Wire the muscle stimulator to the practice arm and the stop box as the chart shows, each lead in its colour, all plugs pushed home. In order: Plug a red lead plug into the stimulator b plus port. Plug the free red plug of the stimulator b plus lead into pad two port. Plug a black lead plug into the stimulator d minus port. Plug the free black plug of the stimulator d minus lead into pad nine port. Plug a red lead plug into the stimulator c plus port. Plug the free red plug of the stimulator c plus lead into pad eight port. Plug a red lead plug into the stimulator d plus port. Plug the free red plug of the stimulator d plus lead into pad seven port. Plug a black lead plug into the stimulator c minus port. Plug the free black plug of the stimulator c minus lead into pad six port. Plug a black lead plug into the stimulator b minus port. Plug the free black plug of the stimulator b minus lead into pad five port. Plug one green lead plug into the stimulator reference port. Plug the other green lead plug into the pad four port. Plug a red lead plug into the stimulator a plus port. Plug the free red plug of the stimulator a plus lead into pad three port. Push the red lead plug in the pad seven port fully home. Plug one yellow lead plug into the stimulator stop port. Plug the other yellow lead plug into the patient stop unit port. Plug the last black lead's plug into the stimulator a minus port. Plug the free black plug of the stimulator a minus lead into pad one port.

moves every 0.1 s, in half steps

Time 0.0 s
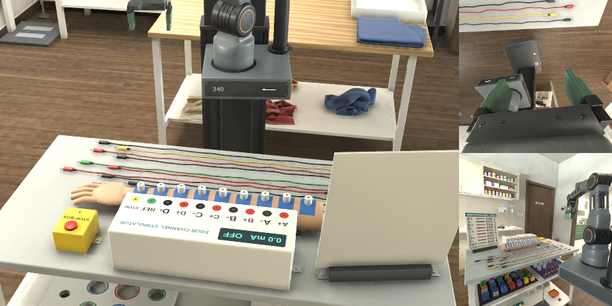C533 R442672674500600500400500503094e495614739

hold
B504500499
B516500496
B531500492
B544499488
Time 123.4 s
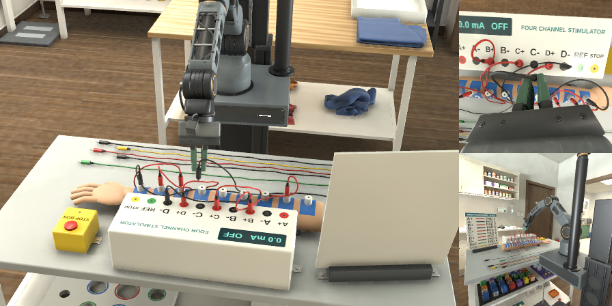C533 R480712552498588452400495494010e491635652

R504550475490508492500
R502540486
R499526494
R500510498
hold
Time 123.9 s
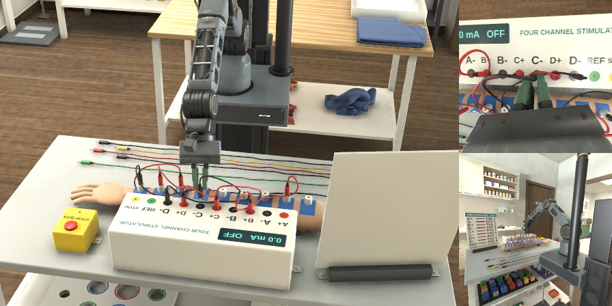C533 R481722547500585447400500500010e491640648

R500502500
hold
hold
hold
R500508498
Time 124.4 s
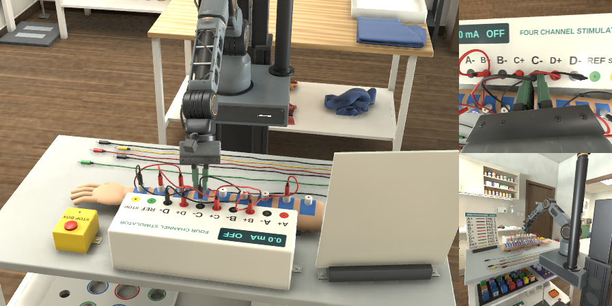C533 R481722547500585447400500500010e491640648

R500514498
R497516509
R494510521
R489504528
R489502532
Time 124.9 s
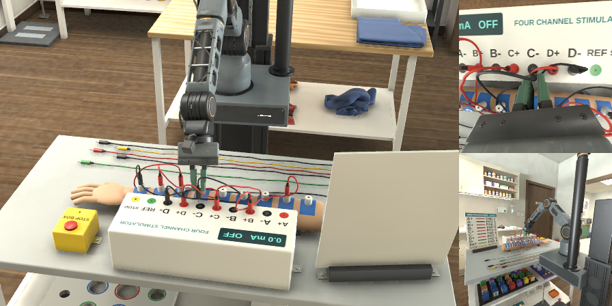C533 R479725551500585447400500500010e490639649

R489502532
R489504530
R490506524
R493506517
R499496504
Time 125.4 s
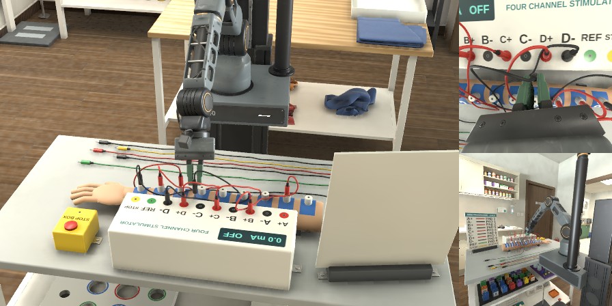C533 R477726558500585447400500500010e489636652

R505486491
R510488474
R513496461
R513500461
R511500468
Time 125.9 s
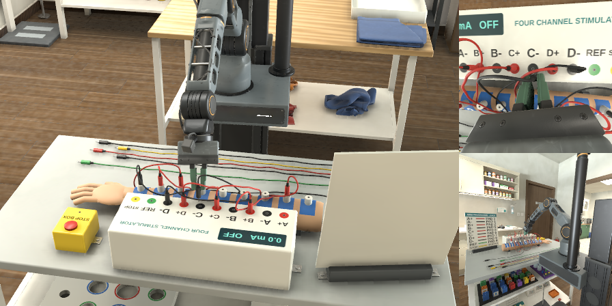C533 R480724550500585447400500500010e490639649

R508498476
R505498485498500500500
R503500493
hold
hold
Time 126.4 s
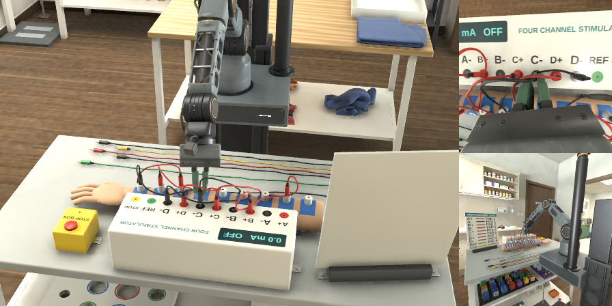C533 R481724547500584446400500500010e491641647

hold
hold
R495500509
R493500517
R494504513
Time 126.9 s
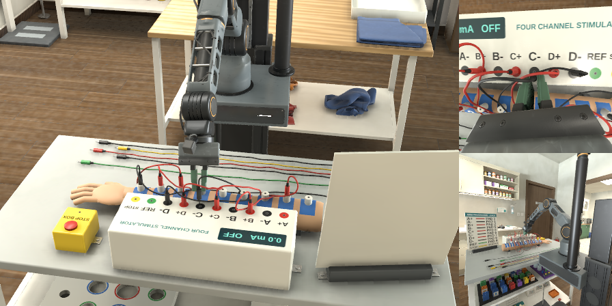C533 R480724549500584446400500500010e490640648

R497508505
hold
hold
hold
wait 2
R502494498
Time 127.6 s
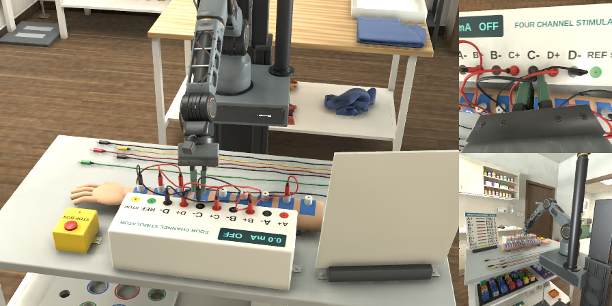C533 R479725550500584446400500500010e490640648

R502484498
R504474499
R504470497
R504478487
R502488477
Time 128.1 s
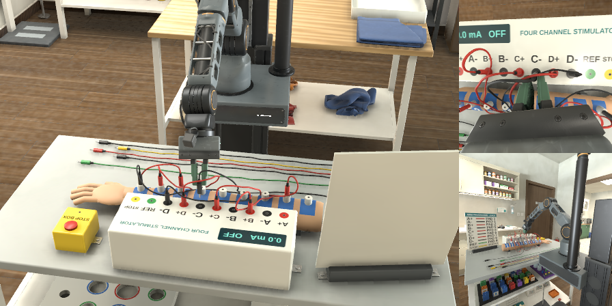C533 R480719548500584446400500500010e491638649

R502504477
R501516482
R500522490
R500524498
R500520502
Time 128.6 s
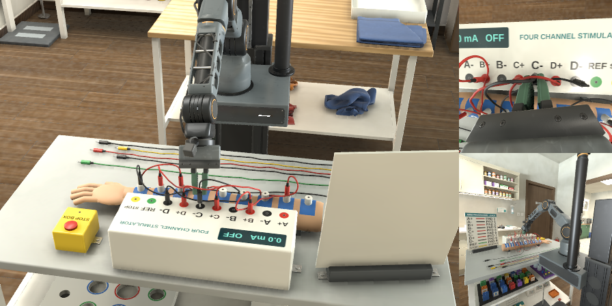C533 R480724544500584446400500500010e491642646

R500516502
hold
R500502500
R501502504
R499502508
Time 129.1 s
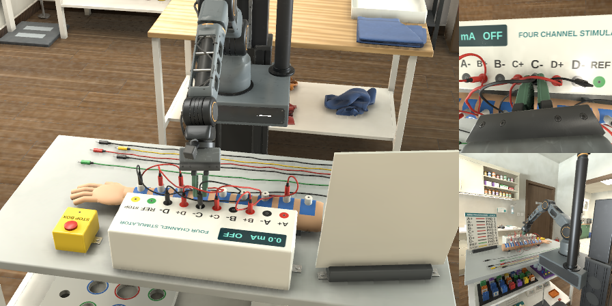C533 R481725545500584446400500500010e491643645

R500502512
R500502512
hold
hold
hold
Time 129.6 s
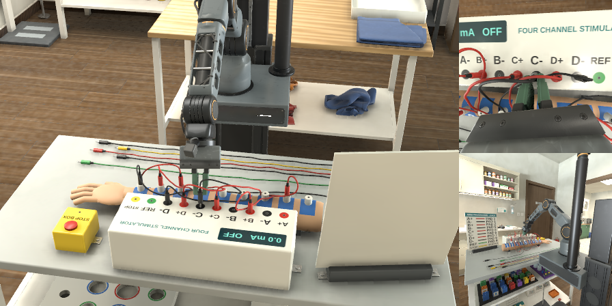C533 R481725547500584446400500500010e491641647

hold
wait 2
R500500502
R500504502
R500508502
R500512500
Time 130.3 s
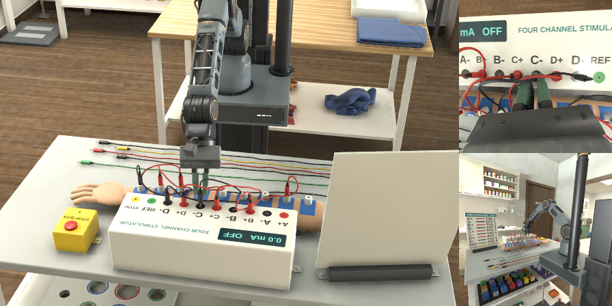C533 R481725547500584445400499500010e491641647

R500518500
R500522500
R500528500
R500532500
R500534500
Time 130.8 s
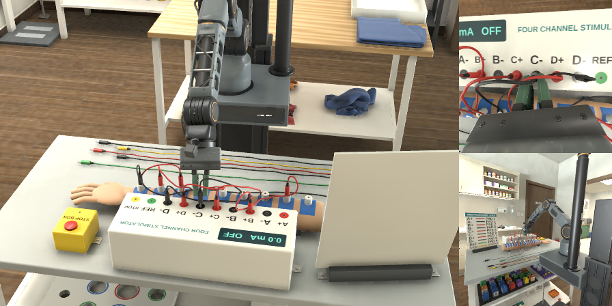C533 R481726547500583444400499500011e491642646

R500534500
R500502498500500500500
R500500500504500499500
hold
hold
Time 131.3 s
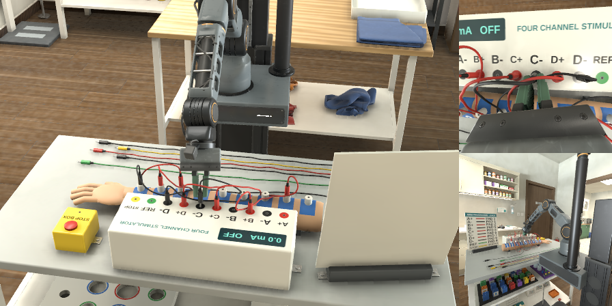C533 R481727547500584445400500500010e491642646

hold
hold
R500498500502500500500
R500496500
R500498500502500500500
hold
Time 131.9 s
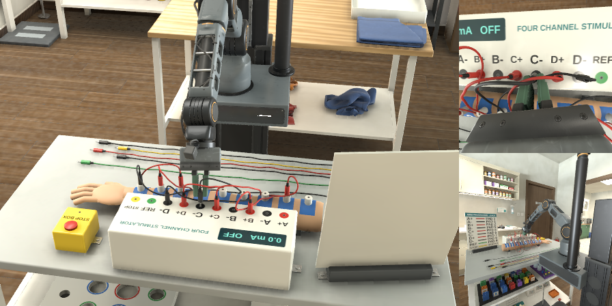C533 R481726547500585447400500500010e491642646

R500500500
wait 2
R500488500
R500476500
R500472500
R498474502
